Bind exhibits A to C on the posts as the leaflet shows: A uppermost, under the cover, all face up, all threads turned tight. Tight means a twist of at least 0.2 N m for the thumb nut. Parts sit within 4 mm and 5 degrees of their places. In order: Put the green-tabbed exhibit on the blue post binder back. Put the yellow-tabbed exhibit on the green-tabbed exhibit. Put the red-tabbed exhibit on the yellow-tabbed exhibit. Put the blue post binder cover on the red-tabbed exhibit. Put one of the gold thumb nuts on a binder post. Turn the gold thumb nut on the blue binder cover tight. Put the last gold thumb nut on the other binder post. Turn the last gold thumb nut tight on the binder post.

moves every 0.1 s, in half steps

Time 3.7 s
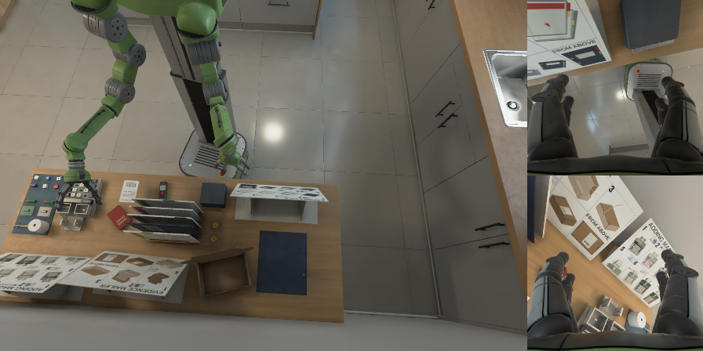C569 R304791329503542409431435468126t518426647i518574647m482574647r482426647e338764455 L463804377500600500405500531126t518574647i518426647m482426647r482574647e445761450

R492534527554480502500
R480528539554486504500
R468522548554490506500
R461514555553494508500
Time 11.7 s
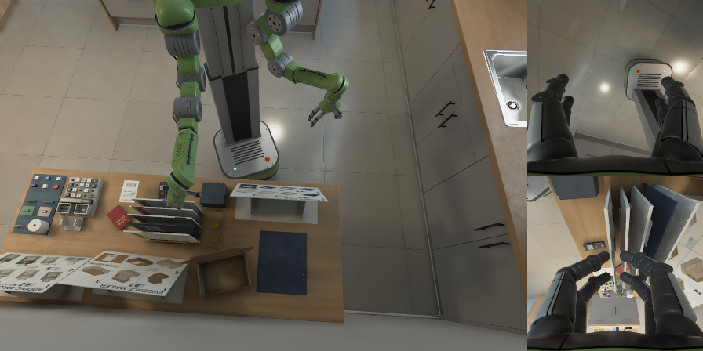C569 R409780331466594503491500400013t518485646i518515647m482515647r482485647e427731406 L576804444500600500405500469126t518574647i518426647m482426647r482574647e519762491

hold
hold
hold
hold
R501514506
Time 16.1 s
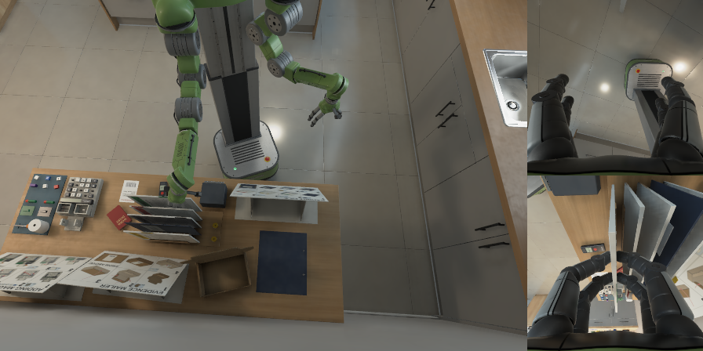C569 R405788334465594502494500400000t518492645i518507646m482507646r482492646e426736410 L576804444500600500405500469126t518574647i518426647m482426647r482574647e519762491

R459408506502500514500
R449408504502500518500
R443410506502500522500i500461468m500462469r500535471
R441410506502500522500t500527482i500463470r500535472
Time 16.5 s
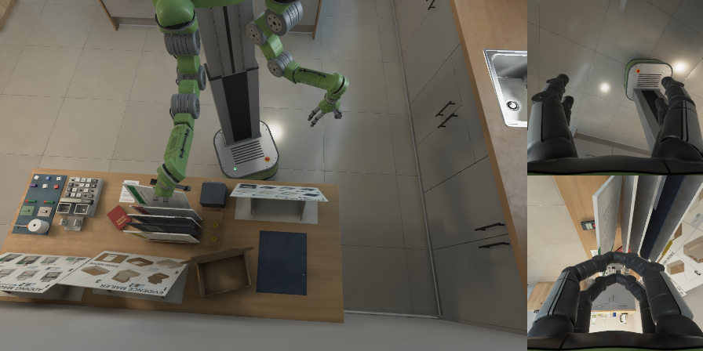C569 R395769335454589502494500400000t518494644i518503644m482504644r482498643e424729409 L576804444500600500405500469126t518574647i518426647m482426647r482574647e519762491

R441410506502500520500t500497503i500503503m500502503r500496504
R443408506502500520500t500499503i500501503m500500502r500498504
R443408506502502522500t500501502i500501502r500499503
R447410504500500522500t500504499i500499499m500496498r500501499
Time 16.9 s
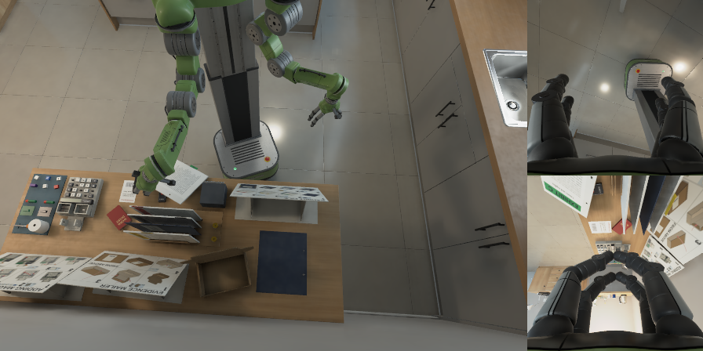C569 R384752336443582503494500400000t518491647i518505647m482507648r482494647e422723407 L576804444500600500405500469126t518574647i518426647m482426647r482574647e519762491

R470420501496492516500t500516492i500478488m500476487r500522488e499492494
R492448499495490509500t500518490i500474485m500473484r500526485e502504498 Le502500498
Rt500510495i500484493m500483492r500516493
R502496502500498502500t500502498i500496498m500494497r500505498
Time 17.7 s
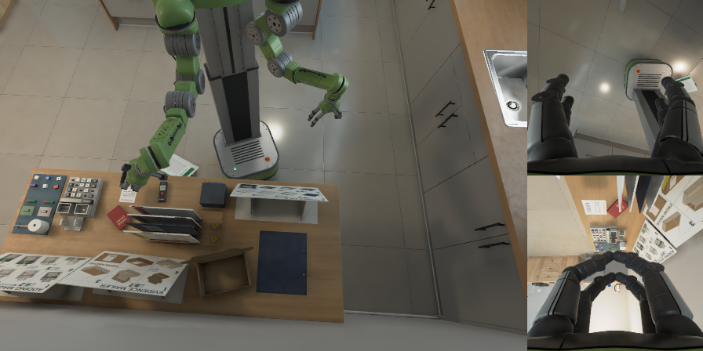C569 R379738335435576499499498400000t518492646i518504646m482506647r482494646e422722406 L576804444500600500405500469126t518574647i518426647m482426647r482574647e519762491

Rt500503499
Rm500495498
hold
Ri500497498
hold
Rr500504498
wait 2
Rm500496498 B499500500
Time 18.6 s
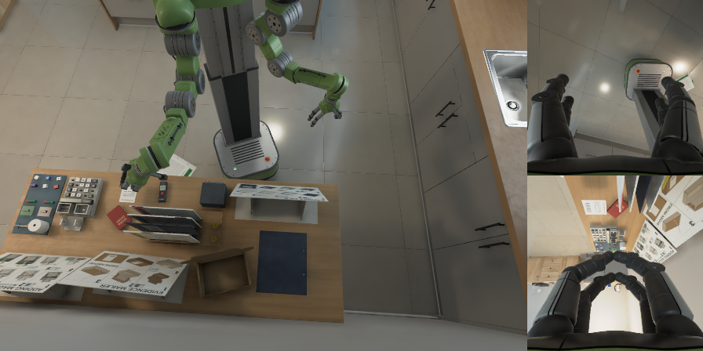C569 R379738335435576499499498400000t518492646i518505646m482506646r482494646e422722406 L576804444500600500405500469126t518574647i518426647m482426647r482574647e519762491

Rr500504498 B495499501
B489498501
B483497502
B477496502
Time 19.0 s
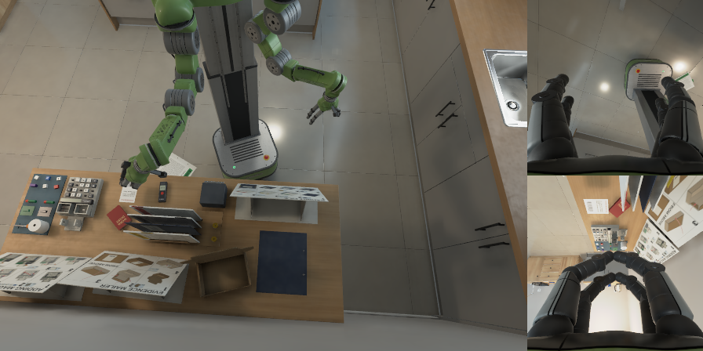C569 R377739339435576499500498400000t518492646i518505646m482506646r482494646e421723410 L574804448500600501405500469126t518574647i518426647m482426647r482574647e517762495

B471495503
B465495504
Rt500502499 B460494504
Rr500503499 B456493505
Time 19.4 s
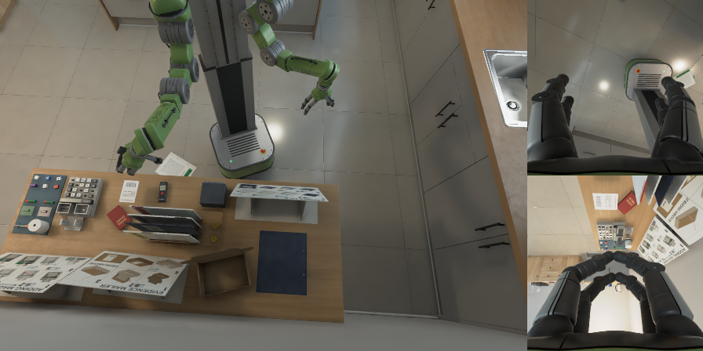C569 R372738352435576498501498400000t518492646i518505646m482506646r482494646e415723422 L568804464500600500405500468126t518574647i518426647m482426647r482574647e511762508

B451491505
B447491506
Rr500503498 B442490506
B438490507
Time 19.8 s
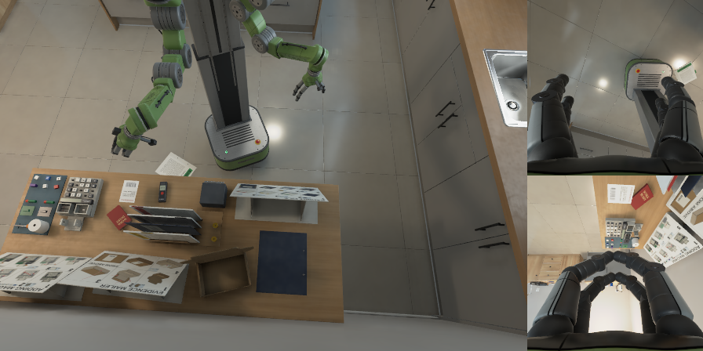C569 R363738371435576497502498400000t518492646i518505646m482506646r482493646e406722441 L557804486500600500406500466126t518574647i518426647m482426647r482574647e500762529

B435489507
B433489507
B430488507
B428488508
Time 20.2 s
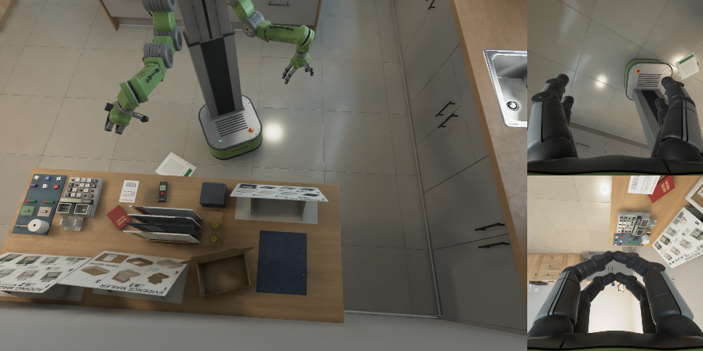C569 R353738395436576495504498400000t518492646i518505646m482506646r482493645e394722465 L544804514500600500407500464126t518574647i518426647m482426647r482574647e486762555

B426487508
B425487508
B424487508
B425487509
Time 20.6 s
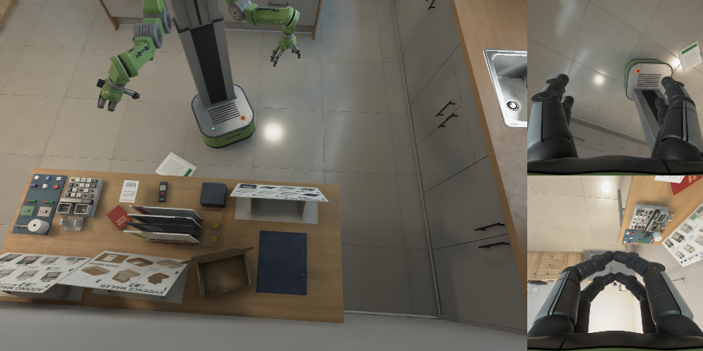C569 R340738420436576494507498400000t518492646i518505646m482506646r482493645e380722491 L528804544500600500408500462126t518574647i518426647m482426647r482574647e470762583

B425487508
B426488508
B427488508
R500498502 B428488508
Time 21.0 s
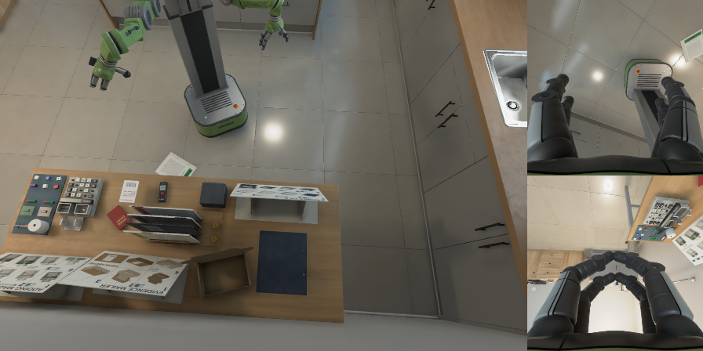C569 R327738445436576492509498400000t518492646i518505646m482506646r482493645e365722517 L513804573500600500408500460126t518574647i518426647m482426647r482574647e453762611

B430488507
B433489507
B437489507
Rm500497498 B440490507
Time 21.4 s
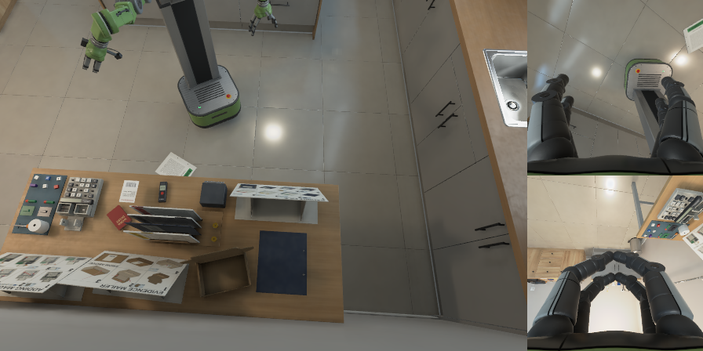C569 R315738467436576491511497401000t518492646i518505646m482506646r482493645e351722540 L497804599500600500409500458126t518574647i518426647m482426647r482574647e437762636

B444491506
B448492506
B453492505
B458493505
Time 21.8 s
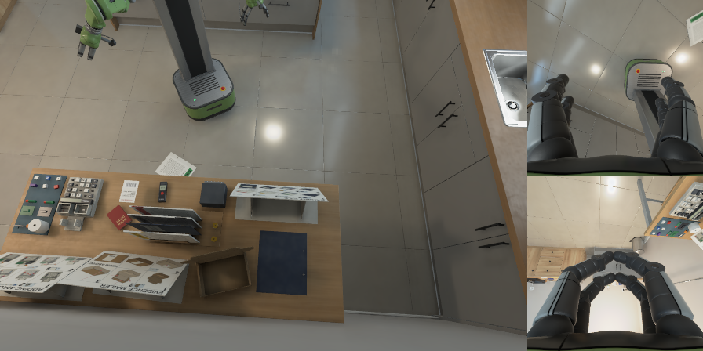C569 R305738484436576490513497401000t518492646i518505646m482506646r482493645e340722558 L486804619500600500410500456126t518574647i518426647m482426647r482574647e425762656

B463494504
B468494503
B473495502
B479497502
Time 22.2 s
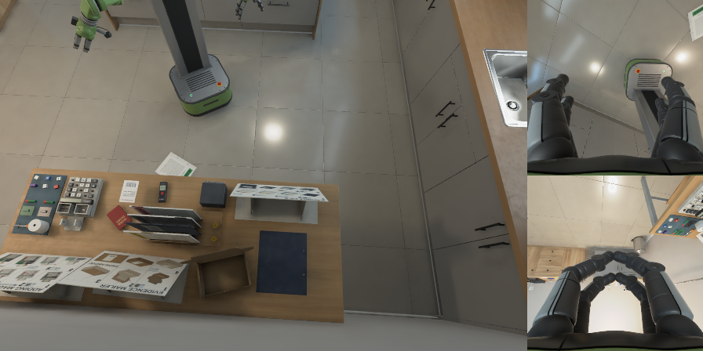C569 R300738493436576489514497401000t518492646i518505646m482506646r482493645e333722569 L479804629500600500410500456126t518574647i518426647m482426647r482574647e416762668

B485498502
B492498501
hold
Rt500503499 B500497501
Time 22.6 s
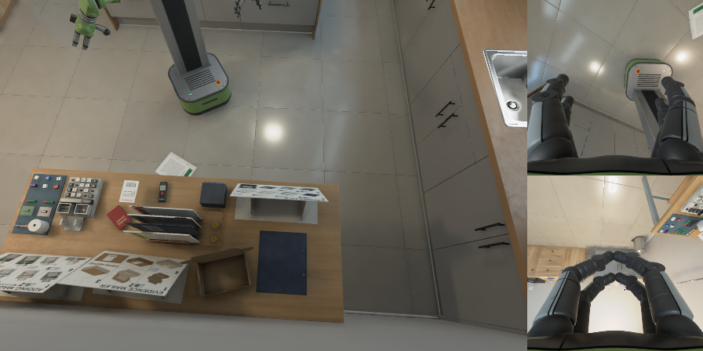C569 R298738496436576489514497401000t518492646i518505646m482506646r482493645e330722573 L477804633500600500411500455126t518574647i518426647m482426647r482574647e414762671

B500493502
B500488502
B500483503
B500478504
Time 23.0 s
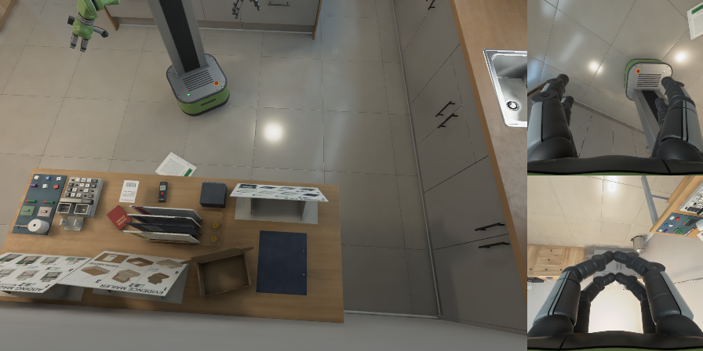C569 R296738494436576489515498401000t518492646i518505646m482506646r482493645e327722571 L474805632500600500411500455126t518574647i518426647m482426647r482574647e410762670

B500473505
B500468506
B500464507
B500460507
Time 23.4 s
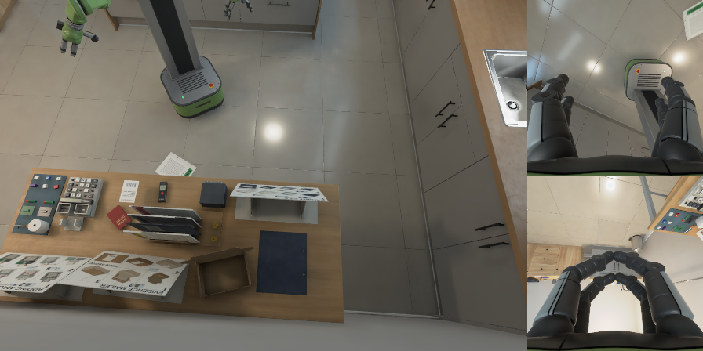C569 R287738487437576488516498401000t518492646i518505646m482506646r482493645e317722564 L463804628500600500412500453126t518574647i518426647m482426647r482574647e398762665

B500457508
Rt500502499 B500453509
B500450510
B501446510
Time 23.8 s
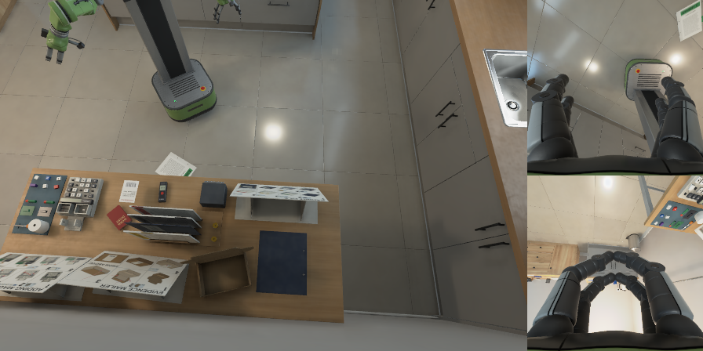C569 R272738475437576486519498402000t518492646i518505646m482506646r482493645e303722554 L444804621500600500413500451126t518574647i518426647m482426647r482574647e381762657

B501443510
B500441511
Rm500496499 B500439512
B501436512
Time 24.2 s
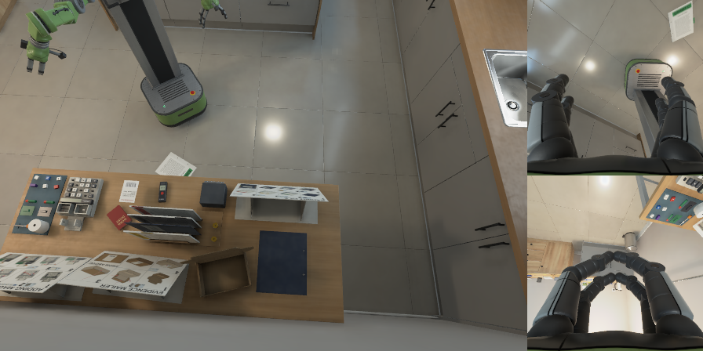C569 R258738462437576484522498402000t518492646i518505646m482506646r482493645e284722541 L426804613500600500414500448126t518574647i518426647m482426647r482574647e359762646

B501435512
B500434512
B500433513
B501432513
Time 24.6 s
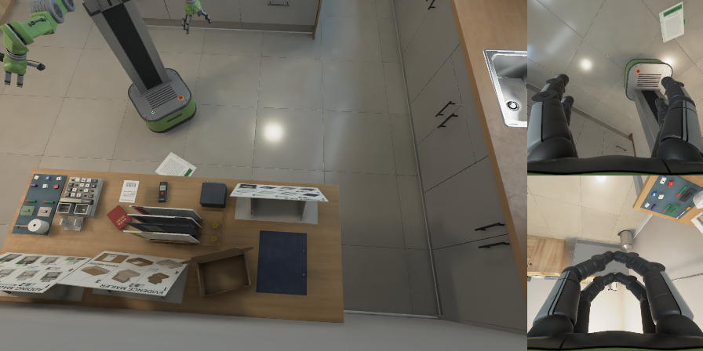C569 R239738444438576481526498403000t518492646i518505646m482506646r482493645e264722526 L400804601500600500417500445126t518574647i518426647m482426647r482574647e335762633

B501432513
B500432512
B500433512
B501433512
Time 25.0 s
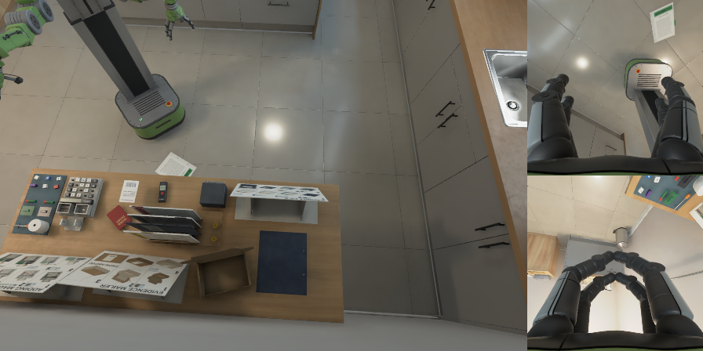C569 R222738426439576479529498404000t518492646i518505646m482506646r482493645e244722509 L377804589500600500419500442126t518574647i518426647m482426647r482574647e312762619

B501434513
B500436512
B500439512
B501441511
